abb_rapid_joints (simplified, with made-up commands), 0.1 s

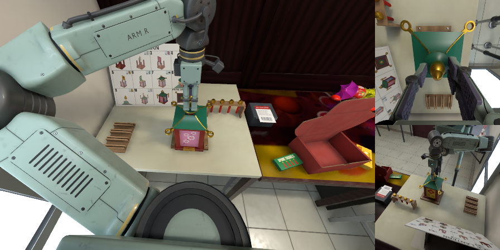R joints -71 116 65 117 -125 -98 -145, 588 19 238, 0 0 -100, -100 0 0, 38. Torso joints 603. Base. Camera 232 5 547, 63 4 -78, 7 -100 0
MoveAbsJ [-70.9,115.9,64.7,117.1,-124.6,-98.4,-144.6], v10, fine, tool0;
g_MoveTo 38.4;
Set_torso [603.4];
Set_base [0.0,0.0,0.0];

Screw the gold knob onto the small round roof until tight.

MoveAbsJ [-71.8,117.5,65.5,117.1,-125.6,-96.8,-165.5], v80, fine, tool0;
g_MoveTo 10.4;
Set_base [0.0,0.1,0.0];
